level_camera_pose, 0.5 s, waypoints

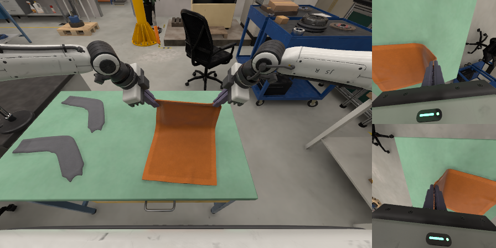R 128 391 422, -28 90 34, -10 33 -94, 4. L -128 391 419, 28 90 35, -11 -33 94, 3. Base. Head 0 52. Camera 704, 0 78 62, 100 0 0
R532598355472590534490533406004 L468598355528590535489467594003 B500500500 E500500

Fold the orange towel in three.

R532604358472590535490533406004 L468604358528589535489467594000 E499500
